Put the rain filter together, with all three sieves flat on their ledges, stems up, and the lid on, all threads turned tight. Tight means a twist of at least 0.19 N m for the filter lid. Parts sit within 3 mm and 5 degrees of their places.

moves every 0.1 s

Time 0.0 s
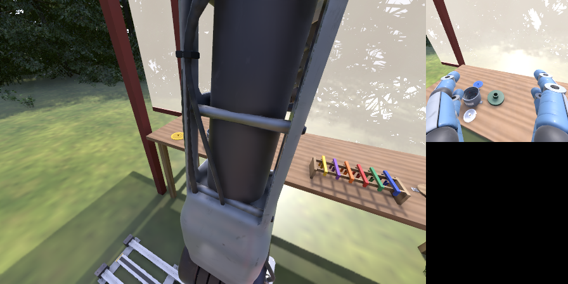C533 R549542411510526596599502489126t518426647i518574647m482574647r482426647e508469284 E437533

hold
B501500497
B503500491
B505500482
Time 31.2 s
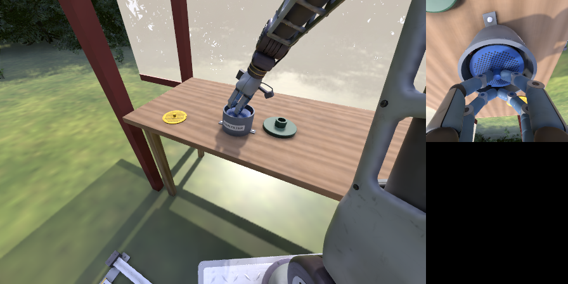C542 R521576385470593521442500418010t518488646i518513646m482507644r482493644e544476288 E497542

R500506500
R500509500
R500510500
R500511500
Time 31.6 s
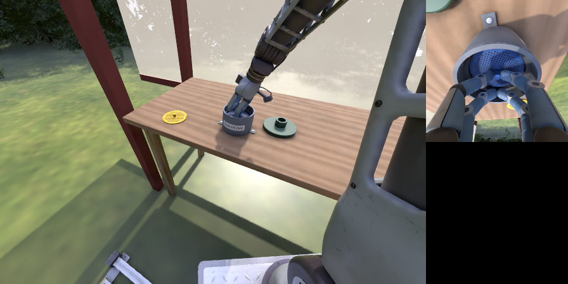C542 R521580385470593521442499419010t518488646i518513646m482507644r482493644e544476290 E497542

R500510500
R500506500
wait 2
Rt500502500i500496499m500499500r500501500
Rt500499500i500499500m500499500r500501500
Ri500501500m500501500r500499500
hold
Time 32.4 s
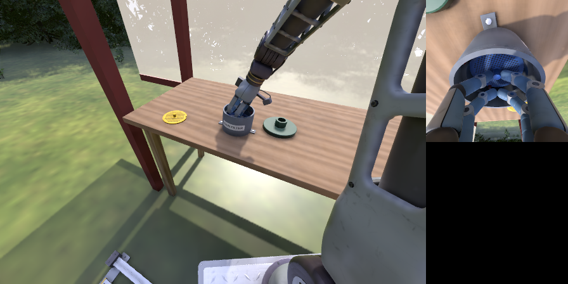C542 R521582385470593521442500418012t518486646i518514646m482508644r482492644e544477291 E497542

R500501500t500499500i500501500m500502500r500498500
Ri500502500m500502500r500498500
Rt500494500i500506500m500506500r500494500
Rt500492500i500508500m500509501r500491501
Rt500491501i500509501m500509502r500491502
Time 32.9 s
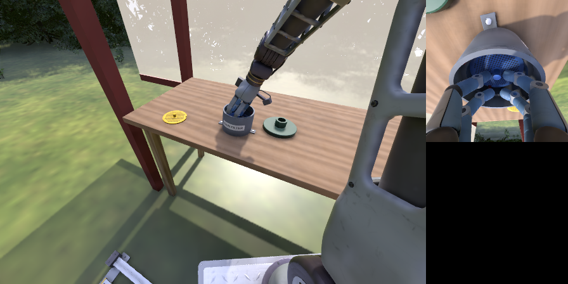C542 R521582385470593521442500418020t518482646i518518646m482513644r482487645e544477291 E497542

Rt500493501i500508501m500507502r500493502
hold
Rr500497501
Rt500501500i500499500
Rt500504499i500495499m500495498r500505498
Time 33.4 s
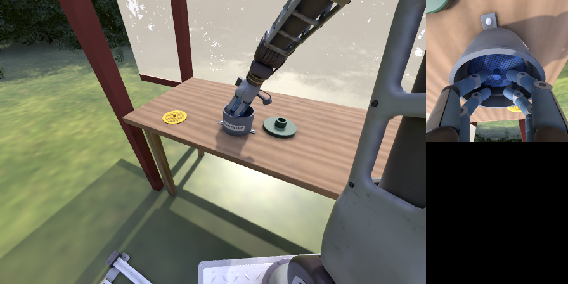C542 R521582385470593521442500418031t518477647i518524646m482519646r482480647e544477291 E497542

Rt500510497i500487496m500488496r500513495
R500492500t500514495i500480493m500481492r500520492
R500476500i500485495m500486495r500514495
R493464502500502500500t500504499i500493498m500494498r500505498
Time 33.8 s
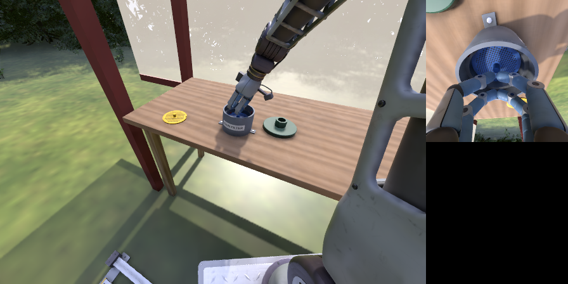C542 R521575385470593521442500419000t518490642i518506641m482506642r482494642e544476289 E497542

R482463505500505500500t500495502i500505503m500505502r500495502
R469472509500507500500t500488504i500515505m500514504r500486504
R459485512500509501500t500487504i500517506m500517505r500483505
R452495514501510501500i500513503
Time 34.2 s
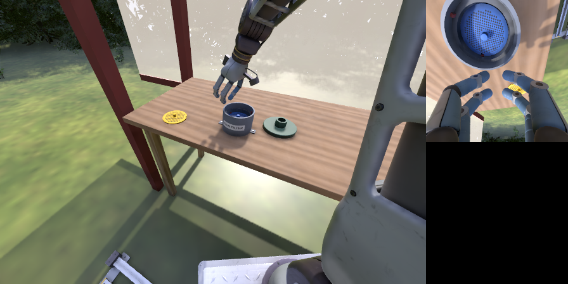C542 R507566390473593524433499426025t518478646i518520646m482520646r482481646e540475287 E497542

R451500514501511500500r500493501
R451503513500511500500
R451506514500511501500m500501500
R451510514501511501500
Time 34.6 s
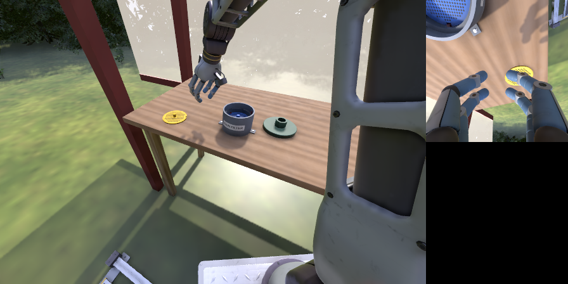C542 R488567395477593528423500436032t518476647i518524646m482524647r482477646e531479293 E497542

R452513513501511501500
R453514513501510501500
R454514513500510500500
R454515513500511500500
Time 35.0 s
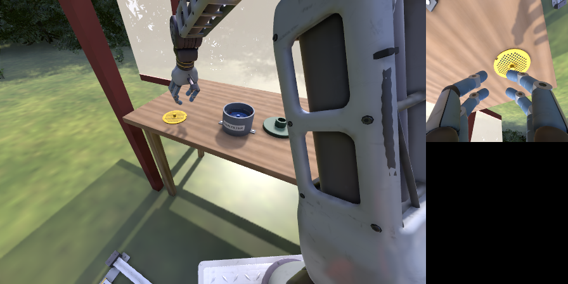C542 R465573402482593532413500451032t518476647i518524646m482524647r482476646e520485301 E497542

R454516513501511500500
R464519510501509501500
R479522505500505501500
R492517502
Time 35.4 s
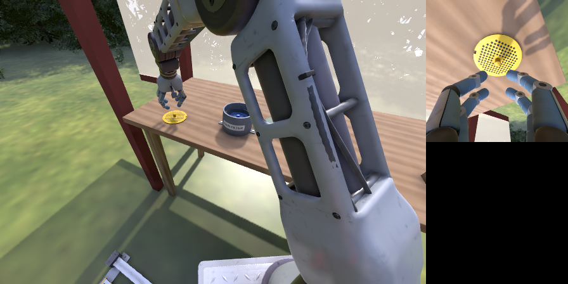C542 R453582405486593534408500461032t518476647i518524646m482524647r482476646e510493308 E497542

R498508501
R500502500501500500500
hold
hold
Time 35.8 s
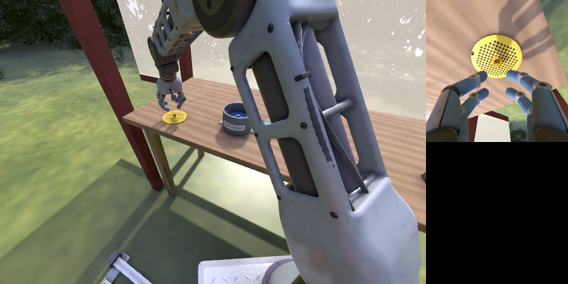C542 R452583405486593535408500461032t518476647i518524646m482524647r482476646e509494308 E497542

R499510502t500502500i500497500m500498500r500502500
R498520503t500505499i500495499m500493498r500505499
R499524503t500502500i500499500m500498500r500501500
R499518501t500502500i500498500m500497500r500502500
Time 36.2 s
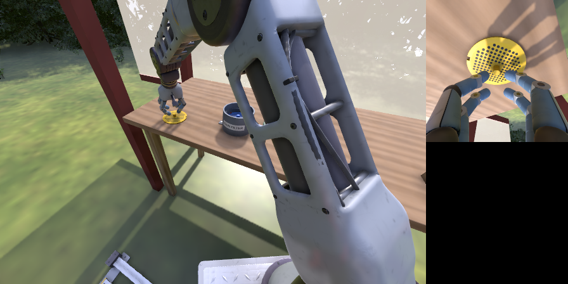C542 R452590406486593535408500461026t518479646i518521646m482520646r482479646e508496310 E497542

R500511500t500499501i500500501m500502501r500499501
Rt500499500m500501500
hold
Rt500503500i500498500m500498500r500502500
Rt500507500i500495500m500494500r500506500
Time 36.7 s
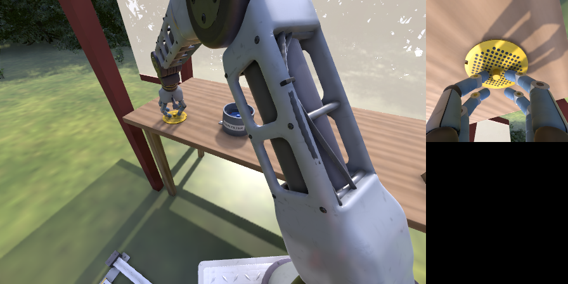C542 R452592406486593535408500461024t518480647i518520647m482520647r482479647e507497311 E497542

Ri500495500m500491500r500509500
Rt500506500i500495500m500495500r500505500
Rt500505500i500495500m500495500r500506500
Ri500495500m500497500
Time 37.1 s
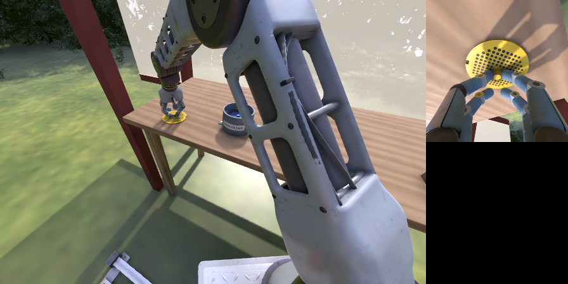C542 R452592406486593535408500461012t518487647i518515647m482513647r482487647e507497311 E497542

Rt500504498i500493498m500493498r500507498
Rt500509495i500487494m500487494r500513494
R500498500t500513493i500481491m500483491r500517491
R500488500m500486493r500514493
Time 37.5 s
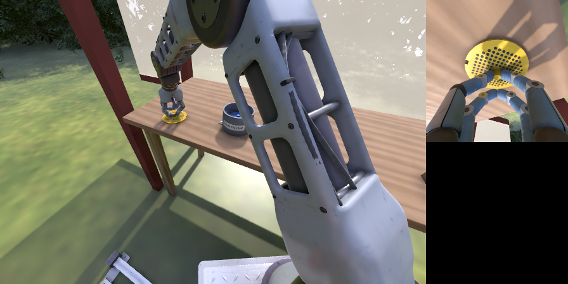C542 R452591406486593535408500461008t518489646i518513646m482506643r482494644e507497311 E497542

R500478500t500513495i500481492m500487494r500513494
R500477500i500481491
R500481500
R500489500
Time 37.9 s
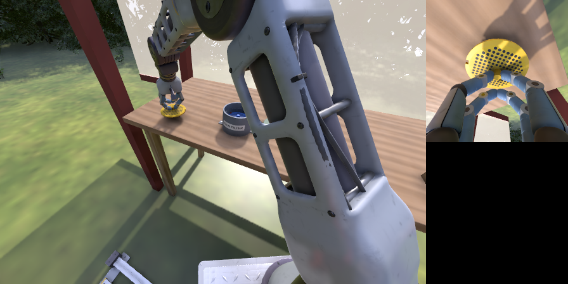C542 R452583406486593535408500461008t518489646i518513646m482505644r482494644e509494309 E497542

R500496500
hold
hold
R514494496500499500500
R529487492500498500500
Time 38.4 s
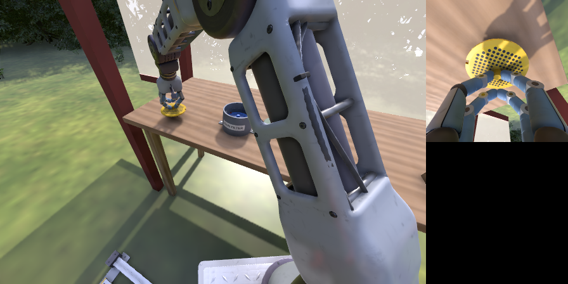C542 R454581406485593535408500460008t518489646i518513646m482505644r482494644e510493308 E497542

R539481489500497500500
R543481488500497500500
R546479488500497500500
R546480488499497500500
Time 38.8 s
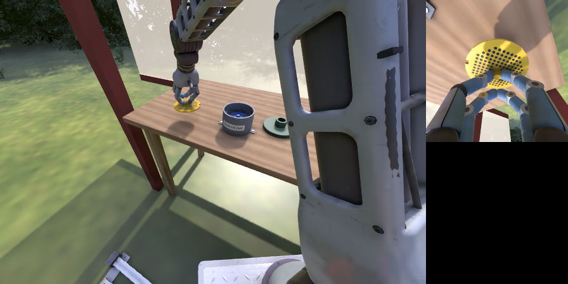C542 R472573401483592535410500456008t518489646i518513646m482505644r482494644e521484299 E497542

R546481487499497500500
R546482487500497499500
R547485487500496499500
R548489487500496500500
